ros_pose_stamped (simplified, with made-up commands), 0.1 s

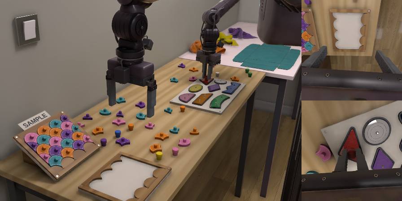R 302 -427 38, 1 -1 -100, -86 51 -1, 18. L 461 411 235, 0 0 -100, -93 36 0, 110. Base. Camera 250 1197 609, 18 -90 -40, -98 -20 1
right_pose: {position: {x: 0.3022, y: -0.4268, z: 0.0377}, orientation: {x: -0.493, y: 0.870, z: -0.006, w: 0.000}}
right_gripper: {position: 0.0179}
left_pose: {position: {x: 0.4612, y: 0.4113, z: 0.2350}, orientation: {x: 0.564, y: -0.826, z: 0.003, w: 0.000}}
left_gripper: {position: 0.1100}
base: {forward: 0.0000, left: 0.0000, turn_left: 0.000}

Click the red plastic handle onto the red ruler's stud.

right_pose: {position: {x: 0.3019, y: -0.4261, z: 0.0269}, orientation: {x: -0.493, y: 0.870, z: -0.002, w: 0.001}}
right_gripper: {position: 0.0003}
left_pose: {position: {x: 0.4627, y: 0.4100, z: 0.2356}, orientation: {x: 0.564, y: -0.826, z: 0.001, w: 0.001}}
base: {forward: 0.0001, left: 0.0000, turn_left: 0.000}
